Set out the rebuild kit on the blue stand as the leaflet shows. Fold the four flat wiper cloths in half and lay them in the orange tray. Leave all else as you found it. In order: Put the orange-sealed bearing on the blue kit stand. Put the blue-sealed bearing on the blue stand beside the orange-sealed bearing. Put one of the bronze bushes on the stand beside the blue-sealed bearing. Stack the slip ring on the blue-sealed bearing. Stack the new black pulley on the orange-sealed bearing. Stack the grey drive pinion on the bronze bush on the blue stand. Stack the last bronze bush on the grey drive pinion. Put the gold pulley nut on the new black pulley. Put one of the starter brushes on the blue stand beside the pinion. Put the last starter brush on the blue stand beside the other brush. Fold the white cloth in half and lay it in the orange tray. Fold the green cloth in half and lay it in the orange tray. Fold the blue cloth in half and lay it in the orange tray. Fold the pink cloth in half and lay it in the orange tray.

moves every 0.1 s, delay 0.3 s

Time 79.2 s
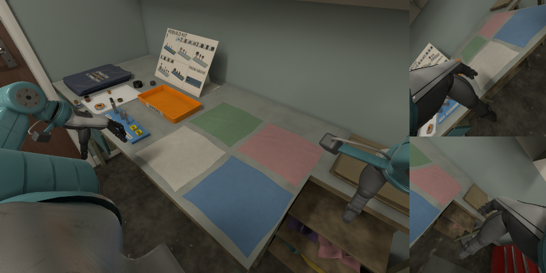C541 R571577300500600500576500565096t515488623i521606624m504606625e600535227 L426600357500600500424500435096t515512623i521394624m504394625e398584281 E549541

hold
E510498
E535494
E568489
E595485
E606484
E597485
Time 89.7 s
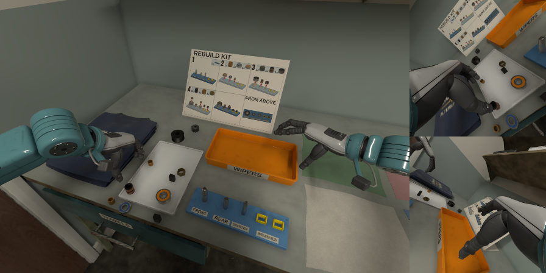C541 R563597348460584537445446564096t515488623i521606624m504606625e610531259 L451603339499600500464500407071t515496625i521410625m504410625e380569280 E520541

R513504485502492500500e504504495 L520503493
R509503490501495500500e502503498 L513502495
R505502494501497500500 L508502497
R502500497500498500500 L504501499
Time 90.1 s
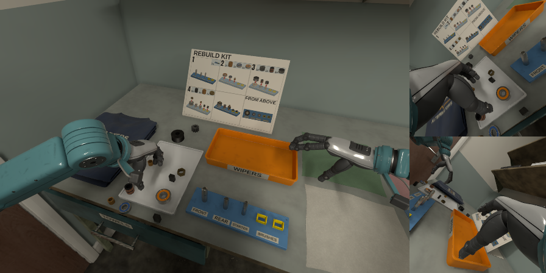C541 R571600339454582533435443551096t515488623i521606624m504606625e614533255 L463605335500600500464500407071t515496625i521410625m504410625e390580287 E520541

hold
hold
hold
L499501500500501500500t500496500i500505500m500505500
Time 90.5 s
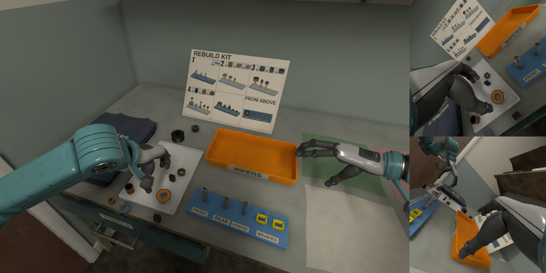C541 R574601335452582531431442545096t515488623i521606624m504606625e615534255 L469606333500600500464500407071t515496625i521410625m504410625e394583289 E520541

L500503500500503500500
L500506500500505500500t500496500m500505500
L500508500500507499500t500496500i500503500m500503500
L500511501500509499500m500501500
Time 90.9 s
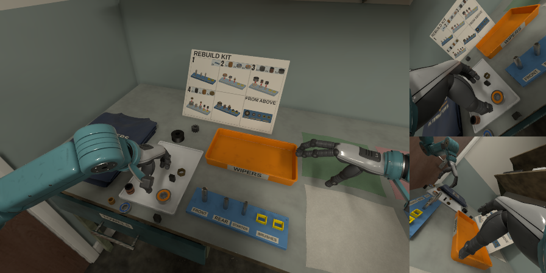C541 R574601335452582531431443545096t515488623i521606624m504606625e614534255 L469607333500600500463500407066t515495625i521413625m504413625e394583289 E520541

L501513501500511500500t501486499i500510499m500505499
L501514501500512500500t500499500i500501500m500501500
L501515500500513500500t500501500
L501515500500513500500
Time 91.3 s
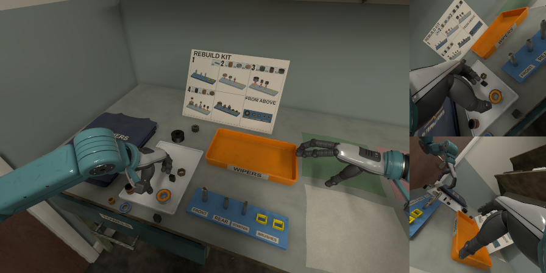C541 R574601335452582531431443545096t515488623i521606624m504606625e614534255 L469611333500600500453500412058t515490625i521417625m504416625e391582287 E520541

L501514500500512500500
L500513500500512499500
L500513500500511499500
L500517500500508500500
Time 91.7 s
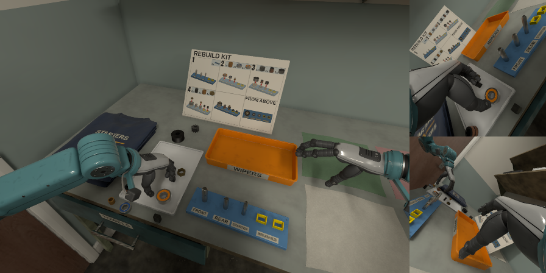C541 R574601335452582531431443545096t515488623i521606624m504606625e614534255 L469616333500600500439500421055t515488624i521418625m504418625e389580285 E520541

L501521500500504500500
L501521501
L500517501
L500512500
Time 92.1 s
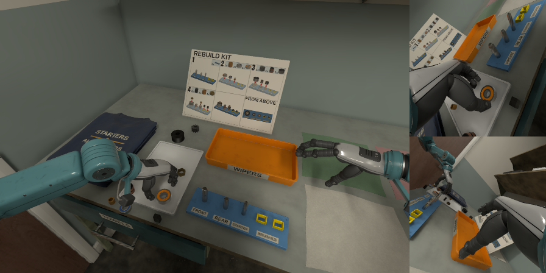C541 R574601335452582531431443545096t515488623i521606624m504606625e614534255 L469623333500600500427500432056t515488624i521418625m504418625e387579284 E520541

L500508499
hold
Lt500501500
L500500500
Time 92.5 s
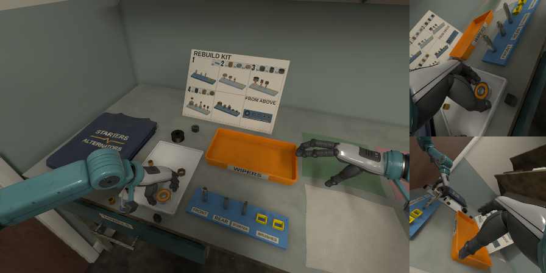C541 R574601335452582531431443545096t515488623i521606624m504606625e614534255 L470630334500600500427500432056t515488624i521418625m504418625e388582282 E520541

hold
Lt500498500i500503500m500503500
Lt500495500i500505500m500505500
Li500505500m500505500
Lt500496500i500505500m500505500
Lt500496500i500505500m500505500
Lt500496500i500505500m500505500
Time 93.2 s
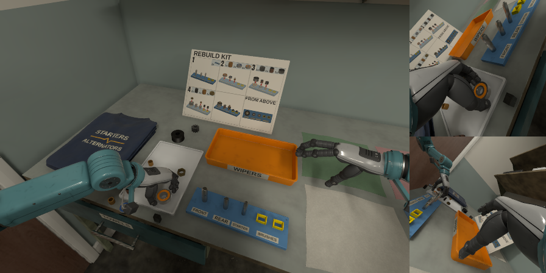C541 R574601335452582531431443545096t515488623i521606624m504606625e614534255 L470631333500600500427500432049t515485624i521421625m504421625e388582282 E520541

Lt500501500i500505500m500505500
Lt500496499i500503499m500501499
Lt501488498i500506499m500502499
Lt501479496i500510498m500504499
Lt501479496i499511498m500506499
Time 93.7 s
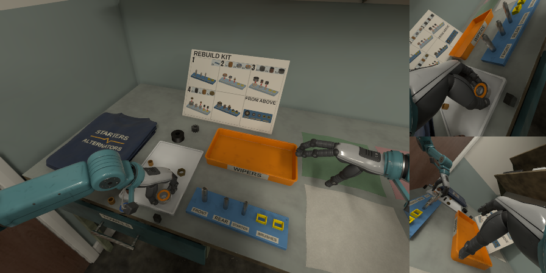C541 R574601335452582531431443545096t515488623i521606624m504606625e614534255 L470630333500600500427500432042t515483625i521426626m504426626e388582282 E520541

Lt501480496i499514497m500508498
hold
hold
L500497500t502480496
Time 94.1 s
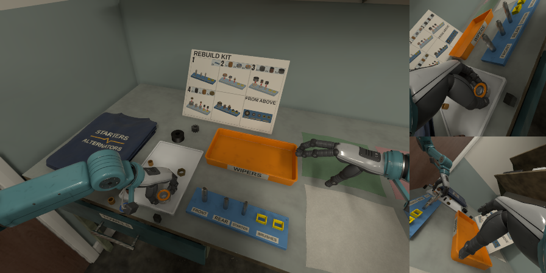C541 R574601335452582531431443545096t515488623i521606624m504606625e614534255 L470631333500600500427500432039t515481624i521427625m504426625e388582282 E520541

L500493500
L500485500
L500479500
L501470500
L503465500
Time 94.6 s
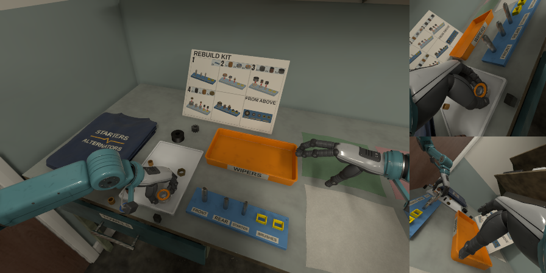C541 R574601335452582531431443545096t515488623i521606624m504606625e614534255 L470629333500600500427500432039t515481624i521427625m504427625e388582282 E520541

L511465499
L520470497
L529480496
L534489496
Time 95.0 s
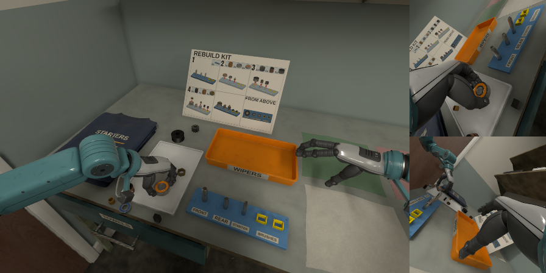C541 R574601335452582531431443545096t515488623i521606624m504606625e614534255 L470619333500600500427500432039t515481624i521427625m504427625e387578285 E520541

L537495495
L537498495
L534500495
L530502496
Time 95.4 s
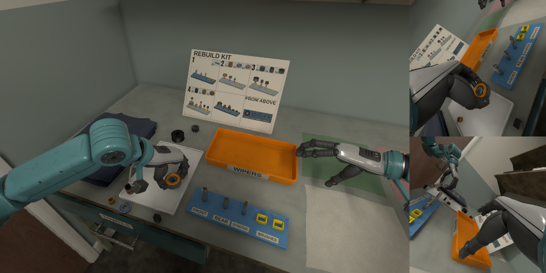C541 R574601335452582531431443545096t515488623i521606624m504606625e614534255 L481609332500600500427500432039t515481624i521427625m504427625e398583293 E520541

L524505497
L518506498
L511505499
L506504499
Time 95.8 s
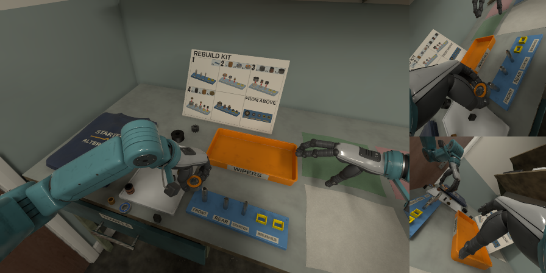C541 R574601335452582531431443545096t515488623i521606624m504606625e614534255 L495609330500600500427500432039t515481624i521427625m504427625e412589299 E520541

hold
hold
hold
L500501500
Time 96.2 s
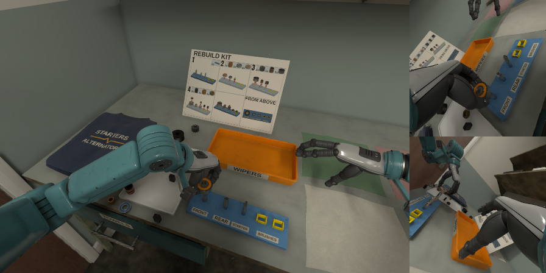C541 R574601335452582531431443545096t515488623i521606624m504606625e614534255 L501611329500600500427500432039t515481624i521427625m504427625e417592299 E520541

L500502500
L500504500
L500507500
L500510500
L500511500
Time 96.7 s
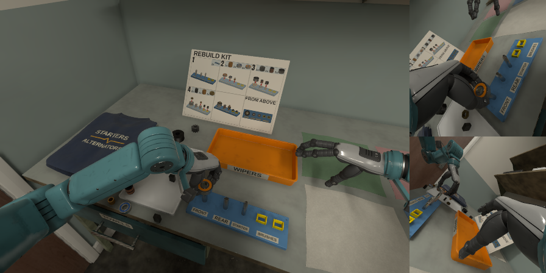C541 R574601335452582531431443545096t515488623i521606624m504606625e614534255 L501612329500600500427500432039t515481624i521427625m504427625e417592299 E520541

L500512500
L500512499
L500512499
L500513500
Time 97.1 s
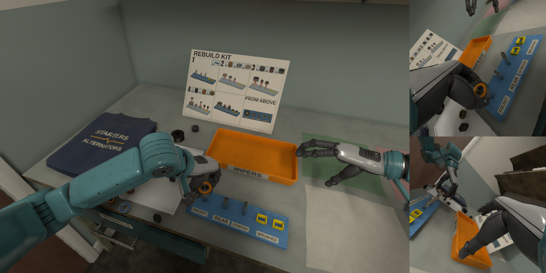C541 R574601335452582531431443545096t515488623i521606624m504606625e614534255 L501615329500600500427500432039t515481624i521427625m504427625e417593298 E520541

L500513500
L500512500
L500510500
L500509500
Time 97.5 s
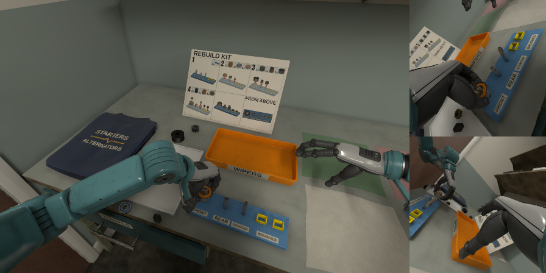C541 R574601335452582531431443545096t515488623i521606624m504606625e614534255 L501621329500600500427500432039t515481624i521427625m504427625e416595295 E520541

L500507500
L500506500
L500504500
L500502500
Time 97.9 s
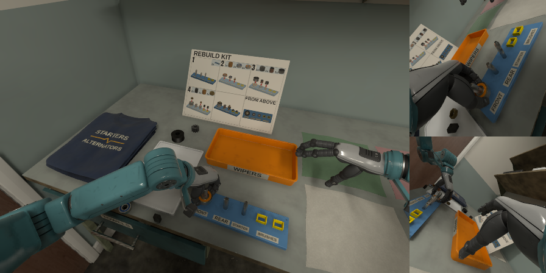C541 R574601335452582531431443545096t515488623i521606624m504606625e614534255 L501625329500600500427500432039t515481624i521427625m504427625e415596294 E520541

L500501500
hold
hold
hold
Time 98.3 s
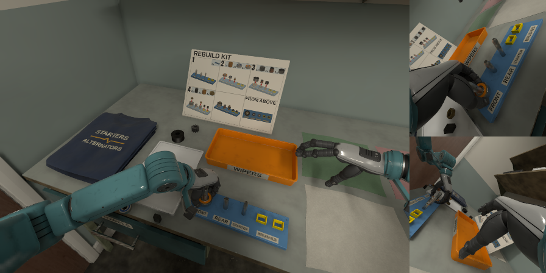C541 R574601335452582531431443545096t515488623i521606624m504606625e614534255 L501627329500600500427500432039t515481624i521427625m504427625e415596293 E520541

Lt500490498i500507499m500504499
Lt500501500i500501500m500501500
Li500499500m500499500
Lt500501500i500498500m500498500
Lt500501500i500498500m500497500
Lt500502500i500497500m500497500
Lt500506500i500493500m500494500
Lt500505500
Lt500503500
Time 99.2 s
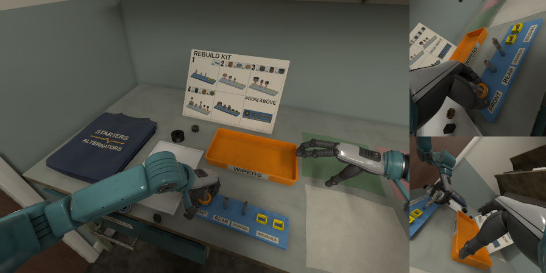C541 R574601335452582531431443545096t515488623i521606624m504606625e614534255 L501628329500600500427500432044t515484624i521425626m504424626e415596293 E520541

hold
hold
hold
L500496500
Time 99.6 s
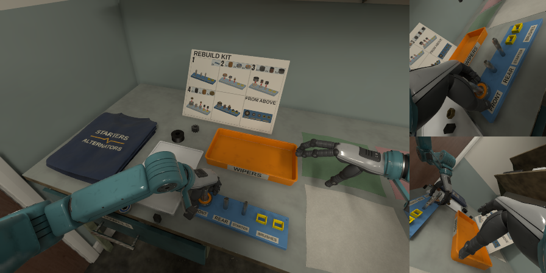C541 R574601335452582531431443545096t515488623i521606624m504606625e614534255 L501628329500600500427500432055t515489624i521418626m504419626e415596293 E520541

L500491500
L500483500
L500475499
L498465499
L495460499500501501500
L488469500500505501500
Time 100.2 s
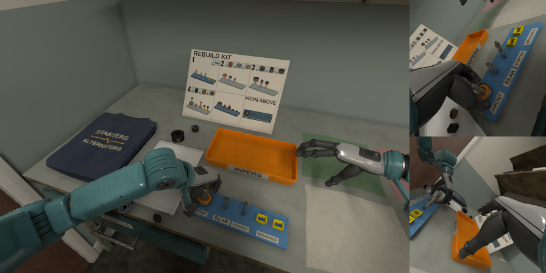C541 R574601335452582531431443545096t515488623i521606624m504606625e614534255 L501624329500600500427500432055t515489624i521418626m504419626e415595294 E520541

L481482499500510500500
L475493498500514500500
R499500500 L471499497499516500500
L469502498499516500500
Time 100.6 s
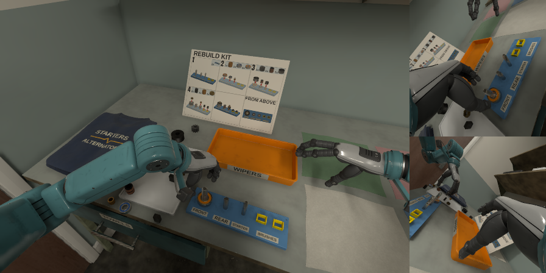C541 R574601335452582531431443545096t515488623i521606624m504606625e614534255 L498609329500600500425500434055t515489624i521418626m504419626e415591299 E520541

L467502498500516500500
L467502498500517500500
L467502497500517500500
L468502497499516500500
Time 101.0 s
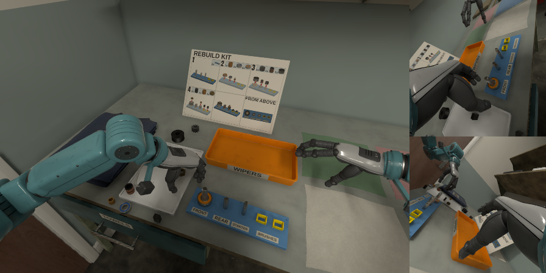C541 R574601335452582531431443545096t515488623i521606624m504606625e614534255 L487608328500600500412500452055t515489624i521418626m504419626e401583296 E520541

L468502498499516501500
L467502498500516501500
L467502497500516500500
L468502497500517500500
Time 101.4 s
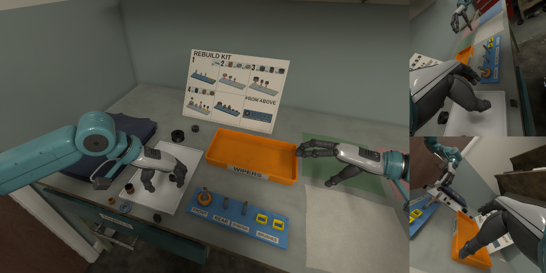C541 R574601335452582531431443545096t515488623i521606624m504606625e614534255 L473609327500600500403500475055t515489624i521418626m504419626e387572290 E520541

L470502498500517500500
L473504498500516501500
L475508498500515501500
L476515498499514500500
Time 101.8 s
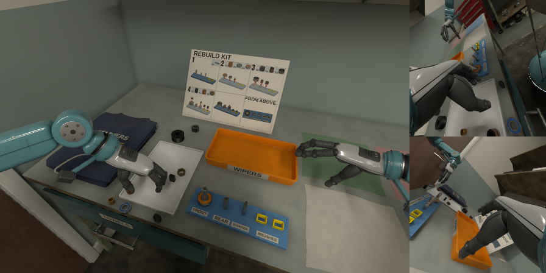C541 R574601335452582531431443545096t515488623i521606624m504606625e614534255 L459609326500600501400500498055t515489624i521418626m504419626e379560285 E520541

L476521497499513500500
L481521497500510500500
L487518498500508501500
L492513499500506501500
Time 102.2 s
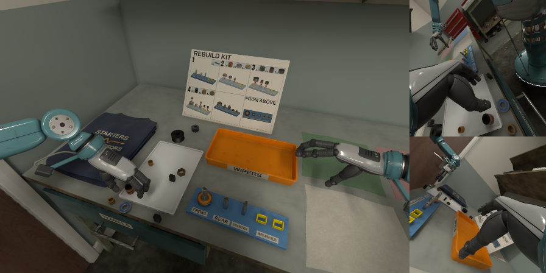C541 R574601335452582531431443545096t515488623i521606624m504606625e614534255 L448613325500600500402500521055t515489624i521418626m504419626e376555283 E520541

L495508500
L498503500500501500500
hold
hold
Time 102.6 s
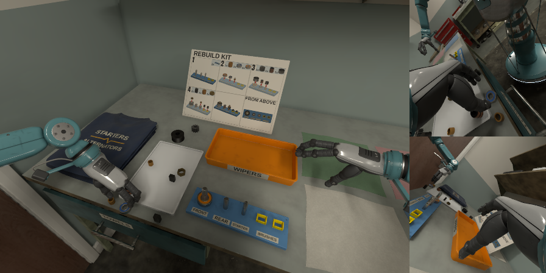C541 R574601335452582531431443545096t515488623i521606624m504606625e614534255 L442621325500600500406500533055t515489624i521418626m504419626e377558282 E520541

L500500500
Lt500496500i500503500m500503500
L500501500t500494500i500505500m500505500
L500502500i500505500m500505500
L500504500t500498500i500501500m500501500
L500507500t501492499i500505499m500503499
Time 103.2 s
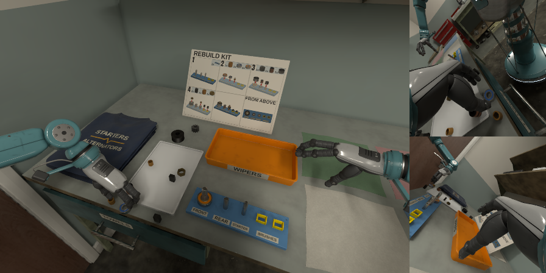C541 R574601335452582531431443545096t515488623i521606624m504606625e614534255 L441621324500600500406500534055t515488624i521418626m504419626e377558282 E520541

L500510500t500499500i500502500m500501500
L500511501t501492499i500506499m500504499
L500512501t500502500i500499500m501500500
L500512501m500499500
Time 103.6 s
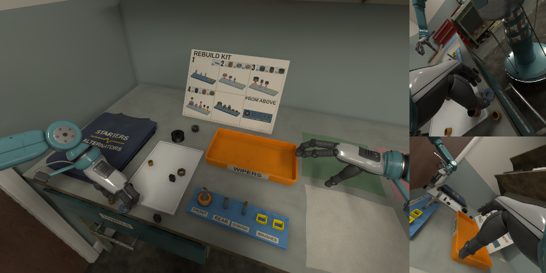C541 R574601335452582531431443545096t515488623i521606624m504606625e614534255 L441623325500600500406500534043t515482624i521423625m504423625e377559282 E520541

L500511500
L500509500
L500508500
L499506500
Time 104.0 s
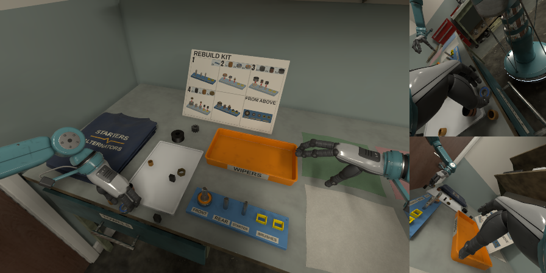C541 R574601335452582531431443545096t515488623i521606624m504606625e614534255 L441628325500600500406500534039t515480624i521425625m504425625e378563282 E520541

L500504500
L500502500
hold
hold
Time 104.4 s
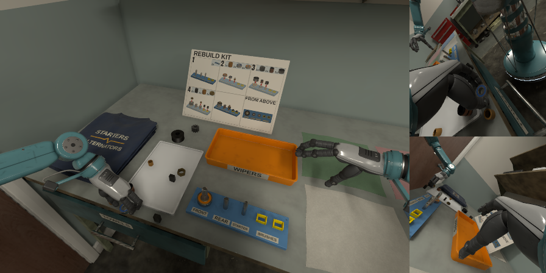C541 R574601335452582531431443545096t515488623i521606624m504606625e614534255 L441631325500600500406500534042t515481624i521424625m504424625e379566282 E520541

Lt500496500i500504500m500505500
L500501500
Lt500496500i500504500m500505500
Lt500497500i500504500m500505500
Lt500497500i500504500m500505500
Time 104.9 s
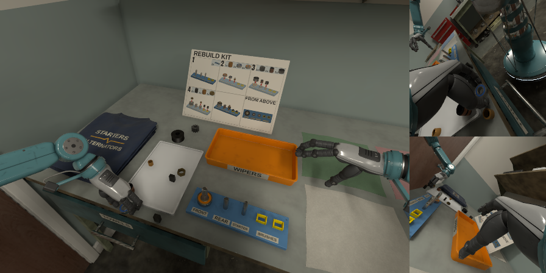C541 R574601335452582531431443545096t515488623i521606624m504606625e614534255 L441632325500600500406500534038t515480624i521426625m504426625e379566282 E520541

Lt500497500i500505500m500505500
Lt500501500i500505500m501500500
Li500505500
Lt500496499i500502499m500502499
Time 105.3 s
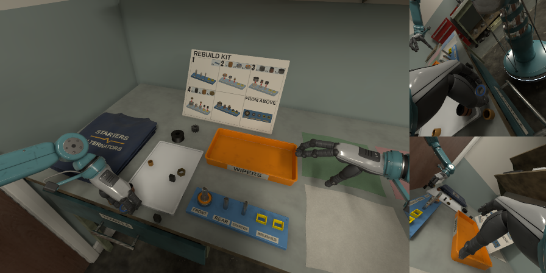C541 R574601335452582531431443545096t515488623i521606624m504606625e614534255 L441632325500600500406500534031t516477624i521430625m504431625e379566282 E520541

Lt500490498i500505498m500504499
Lt501486498i499507498m500505499
hold
Lt501488498i499507499m500505499
Li500508498m500506498
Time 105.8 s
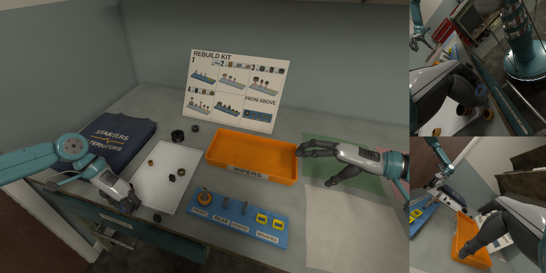C541 R574601335452582531431443545096t515488623i521606624m504606625e614534255 L441632325500600500406500534028t515476624i521432625m504432625e379566282 E520541

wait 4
L500498500500501500500
L500494500
L502486501500500500500
L504479501
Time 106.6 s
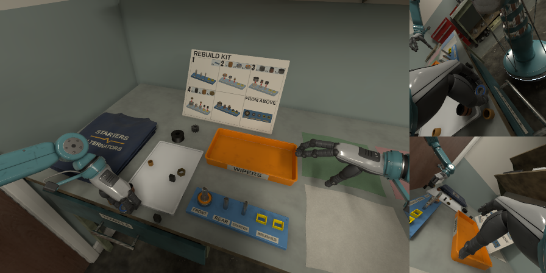C541 R574601335452582531431443545096t515488623i521606624m504606625e614534255 L441632325500600500406500534027t515475624i521433625m504433625e379566282 E520541

L509475503500498500500
L515475503500496500500
L520479504500492500500
L523484504500488499500
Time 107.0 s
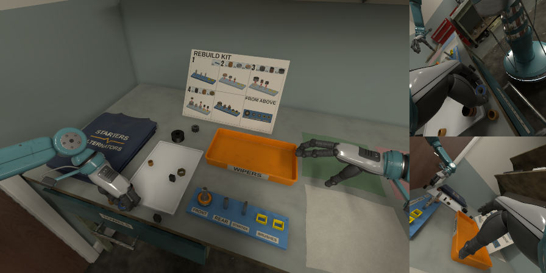C541 R574601335452582531431443545096t515488623i521606624m504606625e614534255 L442627325499600500406499534027t515475624i521433625m504433625e378563282 E520541

L527487504500486499500
L531488504500486500500t500487497
L533488504500486500500
L533488504500486499500
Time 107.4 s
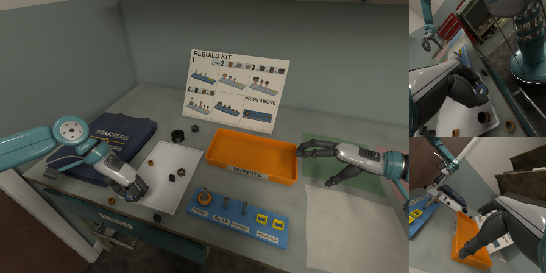C541 R574601335452582531431443545096t515488623i521606624m504606625e614534255 L450618327499600500403499523027t515475624i521433625m504433625e379563284 E520541

L533488504500486499500
L533489503500486499500
L533491502500486500500
L532493500500486500500
